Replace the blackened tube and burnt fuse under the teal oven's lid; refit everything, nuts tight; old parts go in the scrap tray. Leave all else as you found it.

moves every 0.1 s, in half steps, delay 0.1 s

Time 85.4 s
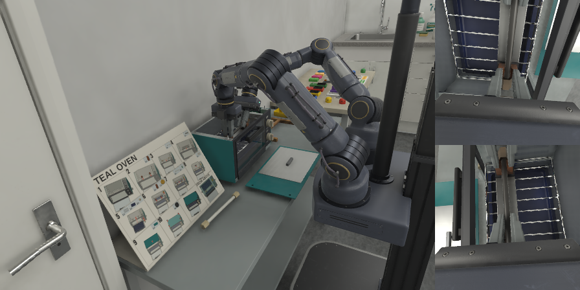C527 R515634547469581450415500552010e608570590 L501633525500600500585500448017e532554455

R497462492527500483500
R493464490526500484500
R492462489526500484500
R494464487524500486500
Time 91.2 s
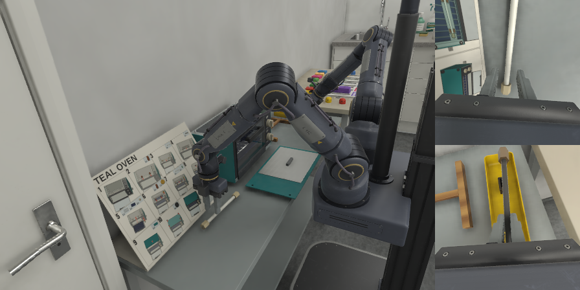C527 R611666658454577544569500573010e668566586 L483668453500600500581500441032e531556423

R502536499501500502500
R499524498501500502510
R500510497
R500502497
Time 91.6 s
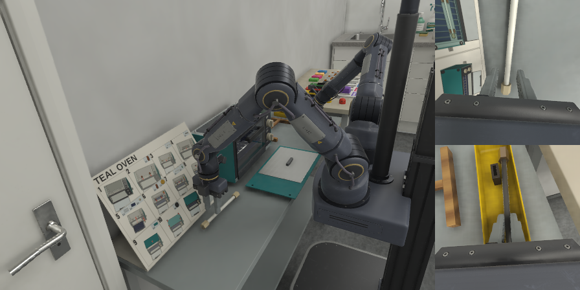C527 R611673658453577544569500573010e670571589 L483668453500600500581500441032e531556423

hold
hold
hold
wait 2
R502486499 L500506497
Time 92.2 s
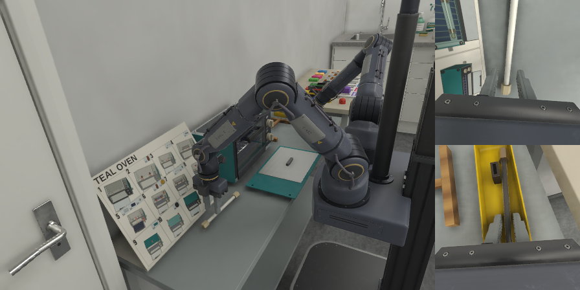C527 R611674658453577544569500573020e670571589 L483668453500600500581500441032e531556423

R500468497 L500514497
R496448491 L500524497
R494438485500498500506 L500532497
R492452471499492496500 L500528497
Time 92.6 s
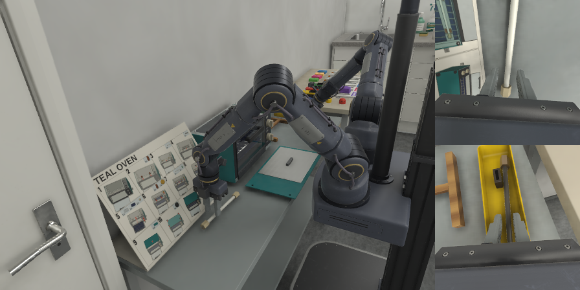C527 R611668657453576544569500573020e668566586 L483671453500600500581500441032e530557423

R487476460501484492500 L502518499503500500468
R479492442502476489500 L502508499
R471496423501470487500 L502500499500500500500
R468498412502466486500
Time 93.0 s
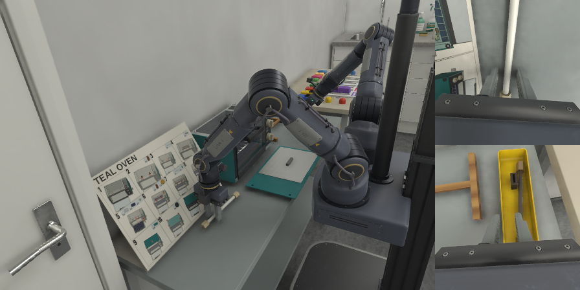C527 R607661648453579539560496580026e665558580 L483676453500600501581500441032e527559424

R467500408501466484500
R466498406501466484500
R465498405501464484500
R468500405501466484500
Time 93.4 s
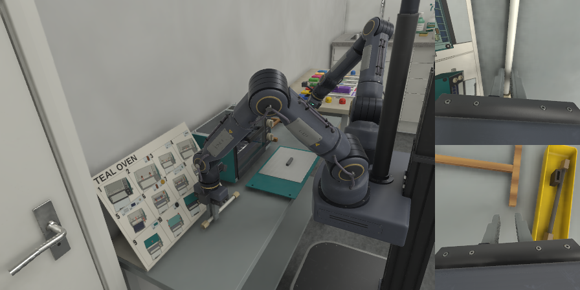C527 R600661629454584529537489592026e660552574 L483676453500600500581500441010e527559424

R469498407501466484500
R468498405501464484500
R467498408501466484500
R466498406503466483500
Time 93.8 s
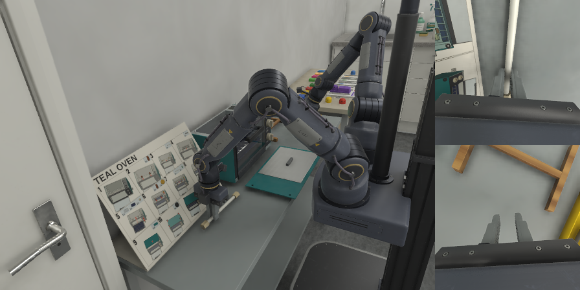C527 R592661608458589518509485598026e653546568 L483676453500600500581500441010e527559424

R469498410501466484500
R468498405501464484500
R469500407501464484500
R467498408501466484500
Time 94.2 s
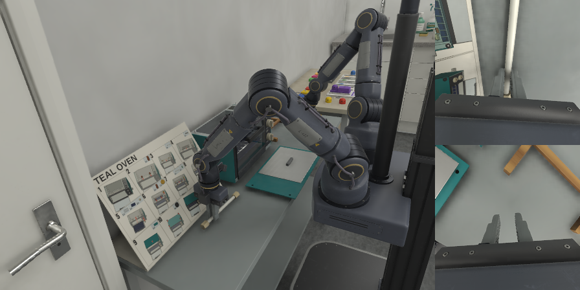C527 R585661588466593509482483597026e647543563 L483676453500600500581500441010e527559424

R467498408501466484500
R469498407501466484500
R469498407501466484500
R467498408501466484500
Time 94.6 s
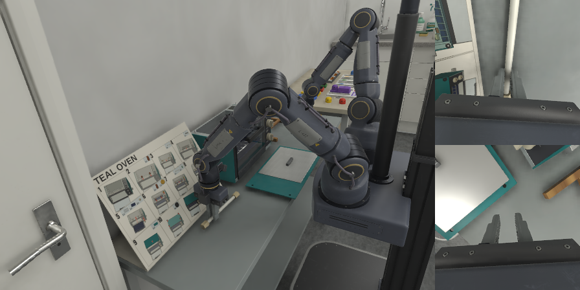C527 R578661568476597503455486588026e641542564 L483676453500600500581500441010e527559424

R467498408501464484500
R470498409501464484500
R471498410501466484500
R474498418501468487500
